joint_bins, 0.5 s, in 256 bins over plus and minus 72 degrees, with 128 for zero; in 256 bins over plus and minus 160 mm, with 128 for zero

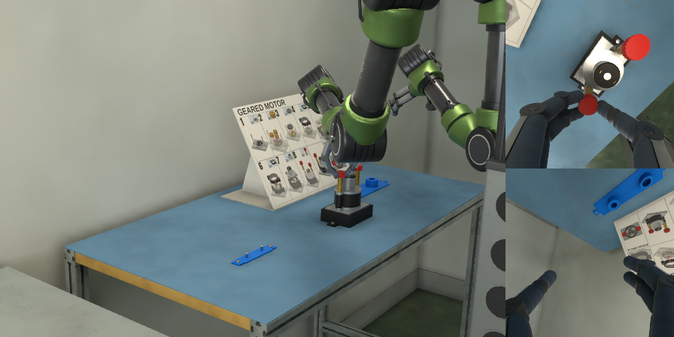R joints 25 -11 134 -51 -85 -76, 410 -499 263, 56 -47 -68, 60 80 -7, 89, tips 0 -54 145, 12 53 147, -12 53 147. L joints -40 24 82 42 -113 87, 421 -158 138, 0 0 -100, -85 -53 0, 13, tips 0 16 143, 12 -16 146, -12 -13 145. Torso joints 740. Base. Camera -541 1368 646, 61 -74 -27, -77 -64 1

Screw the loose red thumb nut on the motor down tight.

128 128 128 128 128 128 182 128 128 128 128 128 128 128 128 128 128 128 128 128 129 130 34 128 144 134 128 112 134 128 117 132 128 128 128 128
